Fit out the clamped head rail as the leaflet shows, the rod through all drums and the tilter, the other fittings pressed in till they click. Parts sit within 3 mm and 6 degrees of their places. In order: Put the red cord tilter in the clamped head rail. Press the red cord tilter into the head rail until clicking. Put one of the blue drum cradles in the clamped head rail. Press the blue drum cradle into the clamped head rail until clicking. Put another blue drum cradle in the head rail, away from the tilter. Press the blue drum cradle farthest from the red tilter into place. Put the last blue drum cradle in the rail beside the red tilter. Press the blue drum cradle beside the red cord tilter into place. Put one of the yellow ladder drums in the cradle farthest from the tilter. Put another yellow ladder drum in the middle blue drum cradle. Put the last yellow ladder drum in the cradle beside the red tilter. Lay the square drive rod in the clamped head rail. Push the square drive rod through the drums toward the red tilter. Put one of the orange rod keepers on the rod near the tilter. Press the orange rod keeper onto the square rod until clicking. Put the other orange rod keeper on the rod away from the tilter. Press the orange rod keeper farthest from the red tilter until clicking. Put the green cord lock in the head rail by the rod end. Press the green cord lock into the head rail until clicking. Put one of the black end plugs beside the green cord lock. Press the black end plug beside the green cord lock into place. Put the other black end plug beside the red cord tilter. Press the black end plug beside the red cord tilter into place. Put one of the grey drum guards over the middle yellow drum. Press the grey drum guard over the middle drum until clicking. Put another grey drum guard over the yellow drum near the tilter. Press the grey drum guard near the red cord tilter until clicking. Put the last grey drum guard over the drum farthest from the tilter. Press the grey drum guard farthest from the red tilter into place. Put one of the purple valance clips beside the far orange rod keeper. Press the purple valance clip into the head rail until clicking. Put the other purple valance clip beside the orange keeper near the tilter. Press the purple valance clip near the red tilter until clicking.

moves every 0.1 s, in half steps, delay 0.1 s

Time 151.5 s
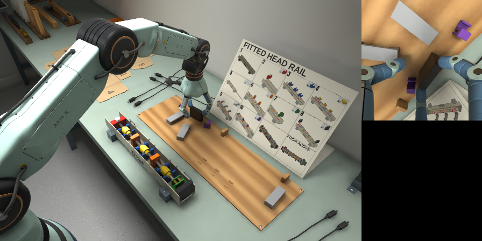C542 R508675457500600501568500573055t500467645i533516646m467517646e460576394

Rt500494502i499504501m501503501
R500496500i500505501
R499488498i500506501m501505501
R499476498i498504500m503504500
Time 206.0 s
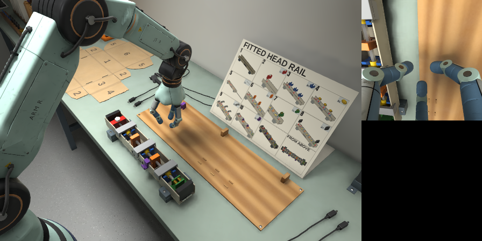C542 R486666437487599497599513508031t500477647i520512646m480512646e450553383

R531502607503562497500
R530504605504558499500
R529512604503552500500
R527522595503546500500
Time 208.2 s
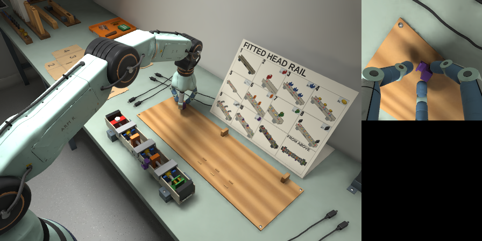C542 R497681477489599509577514438031t500477647i520512646m480512646e458591402

Rt500505500i496497500m504497500
Rt500504500i496498500m504497500
Rt500503498i496498498m504497498
Rt500507497i491495495m509495495
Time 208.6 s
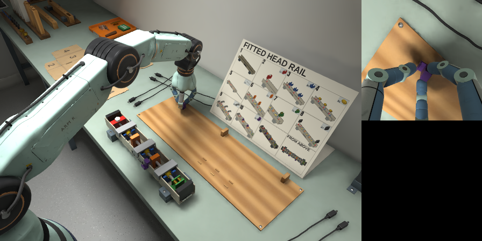C542 R497681477489599509577514438020t500483647i516509647m484509647e458591402

Rt500510495i485492492m515492492
R500498500t500510496i485493492m515493492
R500492500t500506497
R500482500
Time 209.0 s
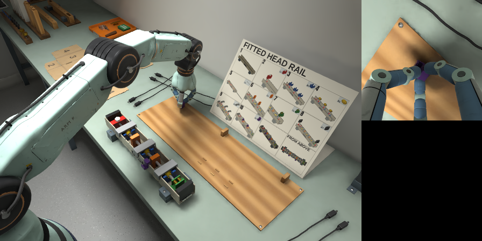C542 R497681477489599509577514438011t500491643i514504645m485505645e458591402

R500472500t500503498
R500466500
R500468500
R500480500i485496493
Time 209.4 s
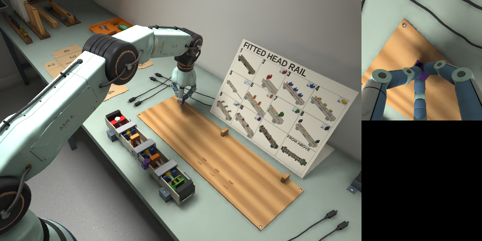C542 R497674477490599509577514438011t500491643i514504645m485505645e457587401

hold
Rm515496493
hold
R499496498500498500500
R494474489500492500500
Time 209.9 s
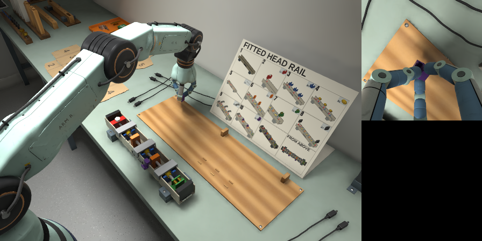C542 R497672477489599509577514438010t500491643i514504645m485505645e457586401

R484452477500482497500
R461452449502466496500m515497493
R439466423501452494500
R429482411499442493500
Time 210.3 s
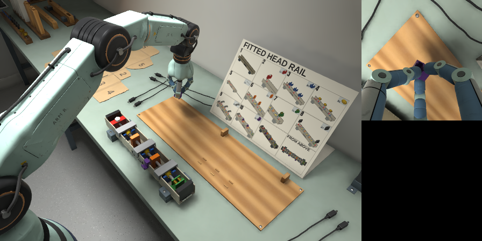C542 R491664469490599508588512454010t500491643i514504645m485505645e451567394

R425494406499434493500
R428498407499432493500i485497493
R430500410498430494500
R429500411498430494500
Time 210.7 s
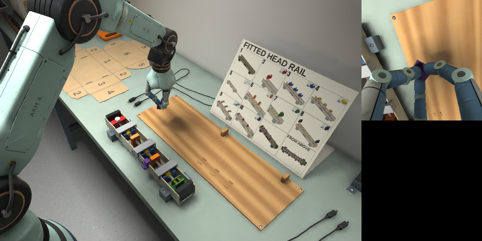C542 R475662448494600505600506502010t500491643i514504645m486505645e442548383

R429500411496432495500
R425500406496436495500
R429504408496444498500
R441508422496458498500
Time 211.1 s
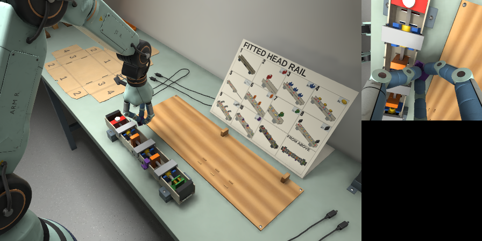C542 R461662430497600502589502545010t500491643i514504645m486505645e435539374

R456512443497472500500i484497492
R476510471497486500500
R494504492m516497492
R500502500498500501500
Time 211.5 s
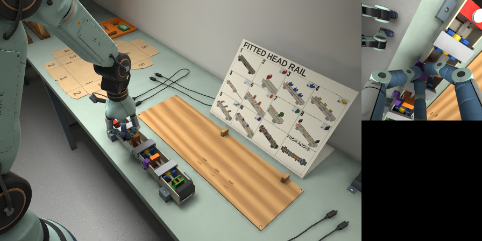C542 R452664417498600500576502564010t500491643i514504645m485505645e430534368

hold
Rt500502499
hold
R500508500500502497500
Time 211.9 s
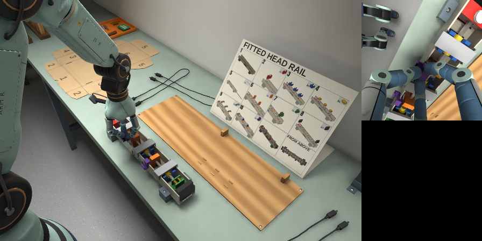C542 R452665417498600499576502565010t500491643i514504645m486505645e430534368

R500514500503504495500
R498518501
R499520498
R500518500i484498492
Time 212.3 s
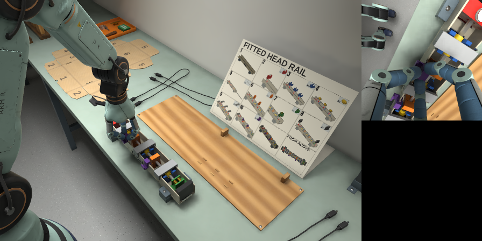C542 R451668417500600501577500563010t500491643i514504645m486505645e431535370

R500514500
hold
Rm516498493
hold
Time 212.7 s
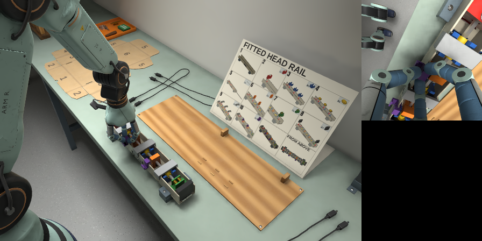C542 R451670417500600501578500563010t500491643i514505645m486505645e431536371

hold
Rt500501500i492499497m508499497
Rt500499500i499500500m501500500
Rt500498500i502501500m498501500
Rt500496500i503502500m496502500
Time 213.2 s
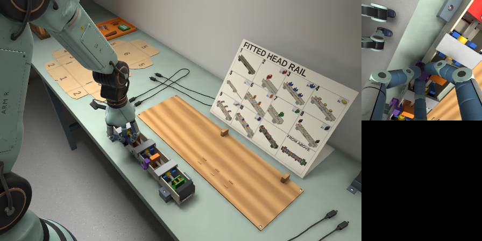C542 R451670417500600501578500563013t500489643i516505645m485505645e431536371

Rt500488501i508506500m491507500
Rt500487503i509509501m489509502
Rt500489502i507507501m490509502
Rt500493502i503504501m497504502
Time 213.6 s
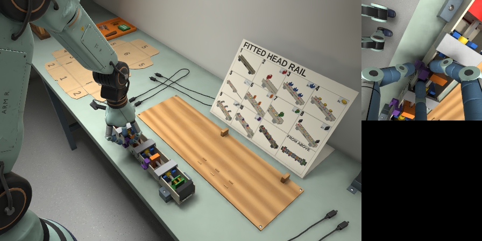C542 R451670417500600501577500563034t500478645i523511646m477512645e431536371

R507494505495500504500
R519484513490500510500
R528484521487500516500
R532498526484500518500m501500500
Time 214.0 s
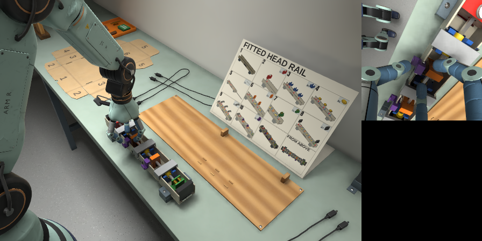C542 R454668419495600496577507563040t500473646i525514646m475514647e433537372

R527510520489500515500
R513516510495500507500
R503516500
R498516501
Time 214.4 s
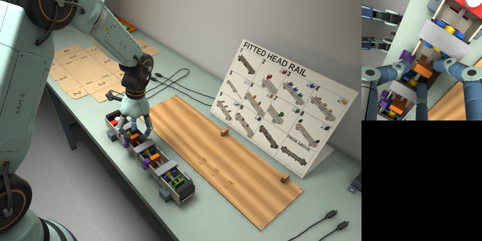C542 R458670422486598489576518562040t500473646i525514646m476514647e438543378

R500524500t500499501
R500530500
R500534500t500498502
R500538500
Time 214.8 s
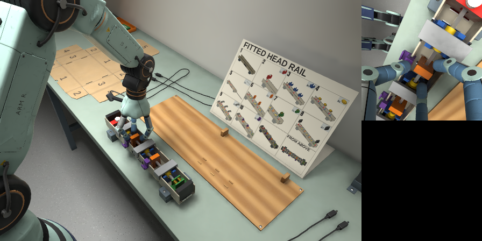C542 R458670422485598488576520562040t500473645i525514646m476514647e439544379

R499538498t500499504
hold
Rt500498505
R500538500
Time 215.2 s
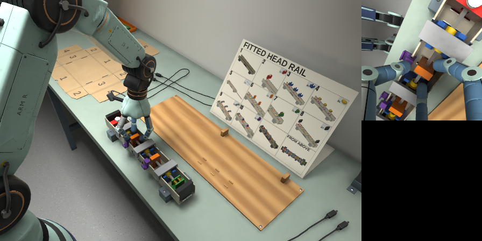C542 R458671422483598487576521562040t500473644i525514646m476514647e440545380

Rt500497505
R499526498t500482505i511507501m488507500
R499506498t500469503i519511500m481511500
R497488497t500465501
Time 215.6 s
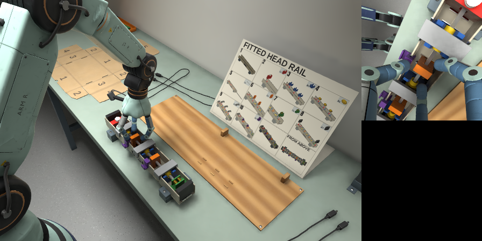C542 R458670422484598487576521562061t500461649i533519647m467519647e440545379

R496468498t500478498
R497448500t500501498i508504500m491504500
R500430500503500495500t500509499i503502500m496501500
R500418500506500492500t500509499m499500499
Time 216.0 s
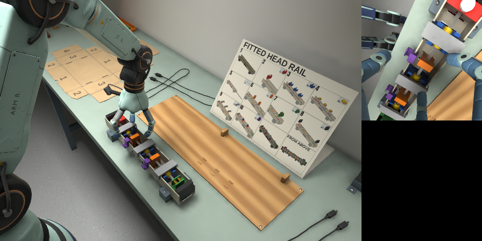C542 R458662422487598489576517562089t500443647i543525646m457525647e437541375

R499414498510500490500
R499416498510500487500t500502500
R499418498510500487500
R499432498510500490500
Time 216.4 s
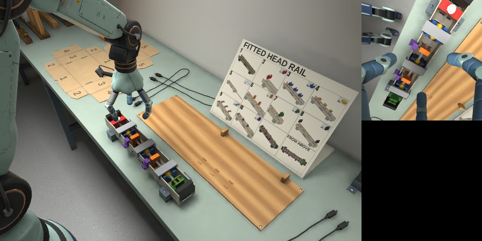C542 R458643422495600496577506563084t500450646i544525646m457525646e429532363

R500452500505500493500
R501474502m500500501
R501492502
R500500500500500500500
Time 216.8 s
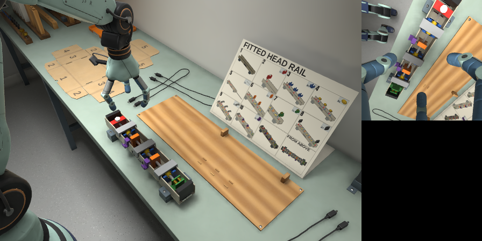C542 R458634422500600500577501563084t500450647i544525646m456525646e424528355

hold
hold
hold
hold
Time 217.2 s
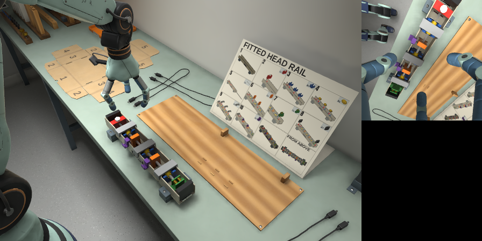C542 R458634422500600500577500563084t500450647i544525646m457525647e424528355

hold
hold
hold
hold
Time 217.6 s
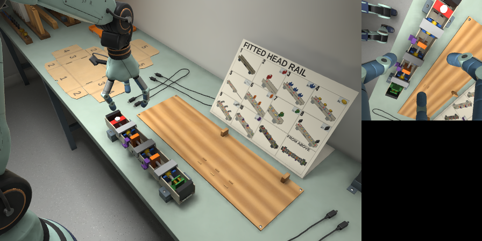C542 R458634422500600500577500563084t500450647i544525646m457525647e424528355

hold
hold
hold
hold
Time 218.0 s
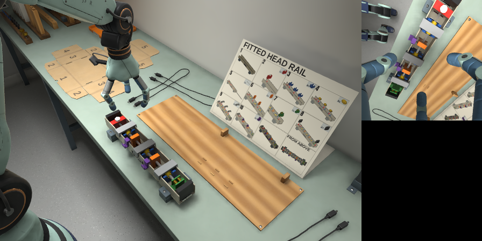C542 R458634422500600500577500563084t500450647i544525646m457525647e424528355

done
